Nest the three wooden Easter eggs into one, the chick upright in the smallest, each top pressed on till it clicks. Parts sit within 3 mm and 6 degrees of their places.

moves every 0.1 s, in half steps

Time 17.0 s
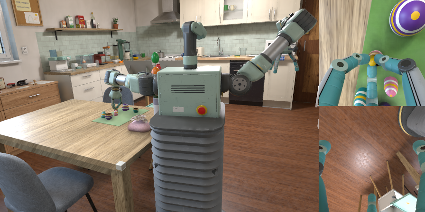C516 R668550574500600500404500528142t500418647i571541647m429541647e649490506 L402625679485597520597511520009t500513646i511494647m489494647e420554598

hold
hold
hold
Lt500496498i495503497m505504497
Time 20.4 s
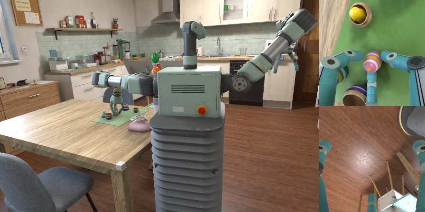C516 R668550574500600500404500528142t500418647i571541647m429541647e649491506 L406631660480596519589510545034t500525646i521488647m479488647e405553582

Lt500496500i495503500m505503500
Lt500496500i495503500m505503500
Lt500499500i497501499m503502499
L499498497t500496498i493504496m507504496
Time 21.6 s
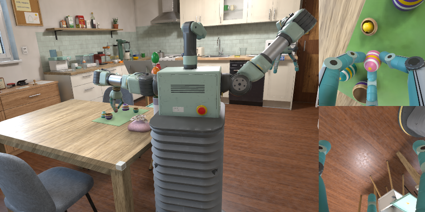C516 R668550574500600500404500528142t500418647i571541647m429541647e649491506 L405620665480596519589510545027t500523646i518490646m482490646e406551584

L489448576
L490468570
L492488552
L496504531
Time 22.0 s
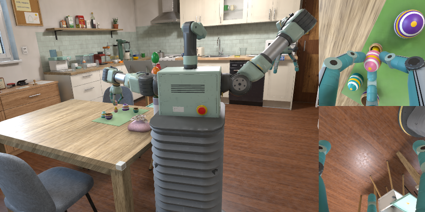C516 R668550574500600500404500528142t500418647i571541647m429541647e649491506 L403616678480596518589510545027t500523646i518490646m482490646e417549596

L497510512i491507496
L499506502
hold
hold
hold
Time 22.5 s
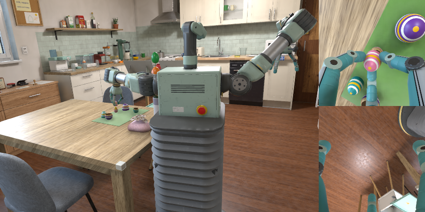C516 R668550574500600500404500528142t500418647i571541647m429541647e649490506 L403617679480596519589510545027t500523646i519490646m482490646e419550598

L499510497499500497500
L497522493496500495500
L497528493
L501524496
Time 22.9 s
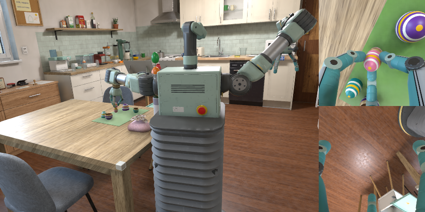C516 R668550574500600500404500528142t500418647i571541647m429541647e649491506 L402620679482597517589509545027t500523646i519491646m482490646e421552599

hold
L501504496
hold
hold
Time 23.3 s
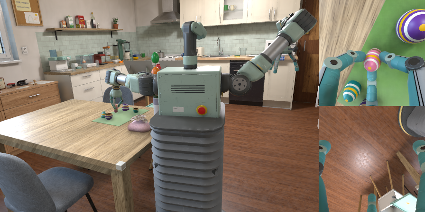C516 R668550574500600500404500528142t500418647i571541647m429541647e649490506 L402623679482597517589509545027t500523646i519491646m482490646e421553599

hold
hold
L501498498
L501502498i489506495m509507495
L501506498
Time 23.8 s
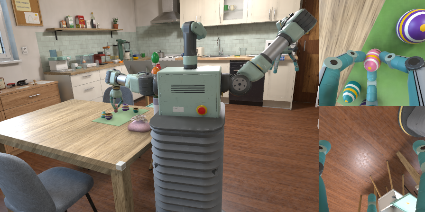C516 R668550574500600500404500528142t500418647i571541647m429541647e649490506 L402623679482597517589509544027t500523646i519490646m482490646e421554599

hold
L501500496
L501498496
hold
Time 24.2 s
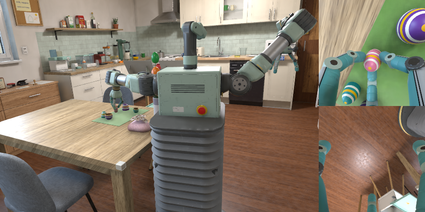C516 R668550574500600500404500528142t500418647i571541647m429541647e649490506 L402624679482597517589509545027t500523646i518490646m482490646e421554599

hold
hold
hold
L502496497
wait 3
L501502496t500486494i484510491m516510492
L501506496t500479490i476515485m524514485
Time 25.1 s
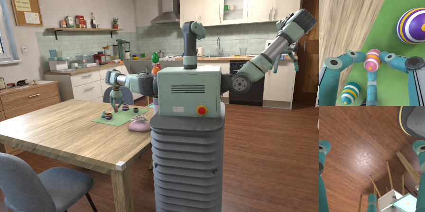C516 R668550574500600500404500528142t500418647i571541647m429541647e649490506 L402625679482597517589509545026t500523646i518490646m482490646e421554599

L501508496t500479489i475515484
L501510498
Lm523515485
Lt500480490
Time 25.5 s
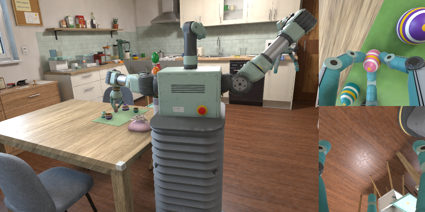C516 R669550574500600500404500528142t500418647i571541647m429541647e649491506 L402625679482597517589508545025t500521645i518490646m483490646e421555600

L499506497
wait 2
L505490496t500484493i479514488m519513489
L514474493t500486494i482512490m516511491
L540458490t500488495i485511491m514510492
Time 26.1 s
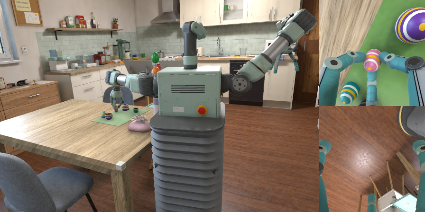C516 R668550574500600500404500528142t500418647i571541647m429541647e649491506 L403624678482597517589509544026t500522646i518490646m483490646e420554599

L566448483t500489495i486510492m513509493
L595450478t500489496i488509494m511508494
L607456474t500490496i488508494m511507495e499462497
L616464475i489507495m510506495e508468503
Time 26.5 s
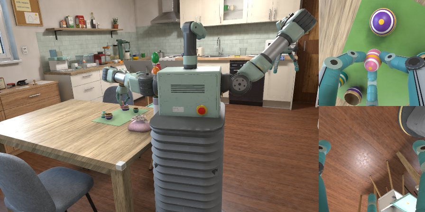C516 R668550574500600500404500528142t500418647i571541647m429541647e649490506 L419616675482597517589509545026t500523646i518491646m483491646e417547596

L618470477t500490496
L608484477i490507495m509506495
L591492481499500497500
L562504485m509506496
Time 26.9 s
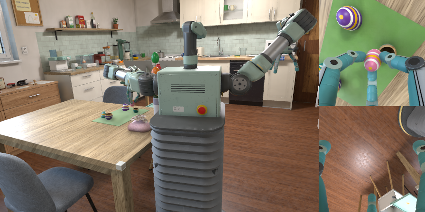C516 R669550574500600500404500528142t500418647i571541647m429541647e649490506 L439612671482597517589509545027t500523646i518491646m482491646e420544598

L537512491
L516510494
L505504496
hold
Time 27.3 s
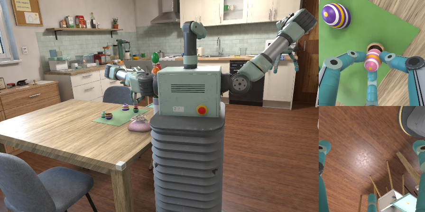C516 R668550574500600500404500528142t500418647i571541647m429541647e649490506 L444614670483597517589508545027t500523646i518491646m482491646e421544599

Lt500493497i494504497m505504497
hold
hold
Li494505497
L498498499
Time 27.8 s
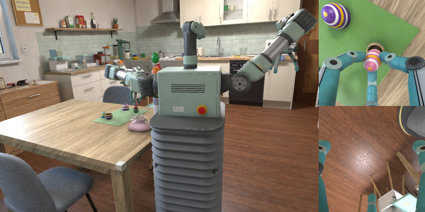C516 R669550574500600500404500528142t500418647i571541647m429541647e649490506 L444614670483597517589508544027t500523646i518490646m482490646e421544599

hold
L498496499
hold
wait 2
L499510497
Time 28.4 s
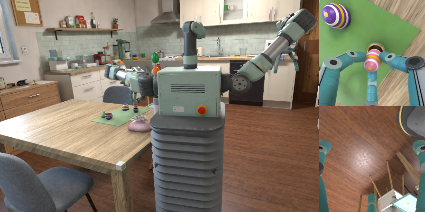C516 R669550574500600500404500528142t500418647i571541647m429541647e649490506 L444614670483597517589508544027t500523646i518490646m482490646e421544599

L498522499
L497534498
L498536499
L499534497
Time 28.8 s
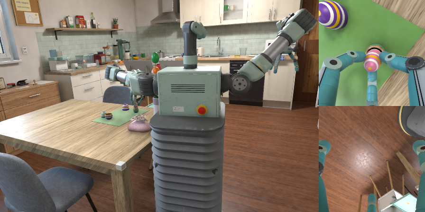C516 R669550574500600500404500528142t500418647i571541647m429541647e649490506 L443620670483597517589508545027t500523646i518490646m482490646e421547599

L499526497
L499516497
hold
L501504498
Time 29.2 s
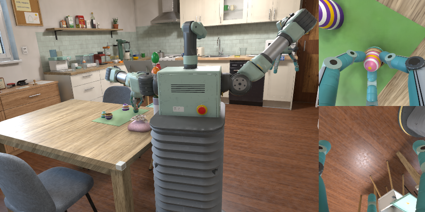C516 R669550574500600500404500528142t500418647i571541647m429541647e649490506 L443624670483597517589508544027t500523646i519490646m482490646e421549600

L499502497t500492497i492506496m506504498
L499502497t500491497i490507496m507505498
Lt500490496i489507495m507506497
hold
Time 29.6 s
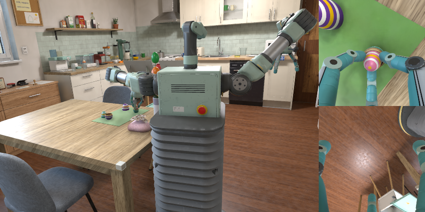C516 R669550574500600500404500528142t500418647i571541647m429541647e649490506 L444624670483597517589508544027t500523646i519491646m483490646e421549600

Lt500495498i495503498m503503499
L499500497t500501500i500500499m499500500
Lt500502500i501499500m498499500
L499498497t500503500i502499500m497498500
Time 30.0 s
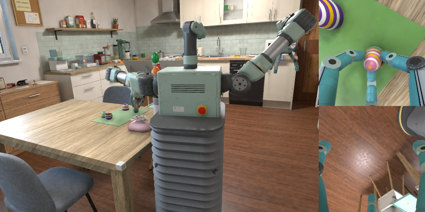C516 R669550574500600500404500528142t500418647i571541647m429541647e649490506 L444624671483597517589508544030t500525646i521490646m483490645e421549600

L499490497t500503500i503498500m496498500
L498476496t500508500i508495500m490495501
L491456496t500509500i510493500m486492501
L479434491497500498500i508494500m490494501
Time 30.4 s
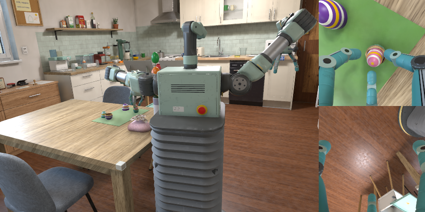C516 R668550574500600500404500528142t500418647i571541647m429541647e649490506 L443619670483597517589508544049t500533646i528485647m472484646e421547599

L458428484495500497500
L435438479494500494500
L411464471494500494500
L393488466494500494500
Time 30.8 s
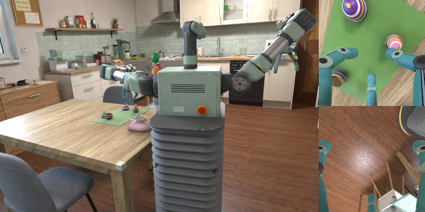C516 R669550574500600500404500528142t500418647i571541647m429541647e649490506 L430609666487598514590506544055t500535646i531483647m469482646e415543593

L381508463493500493500
L379518462493500493500
L378524461493500493500
L380524460494500494500
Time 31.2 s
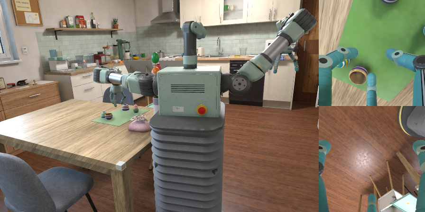C516 R668550574500600500404500528142t500418647i571541647m429541647e649490506 L407613659492599509590504544055t500535646i531483647m469482646e407547585

L384524462494500494500
L391522465494500494500
L409518472494500494500
L435510479496500495500
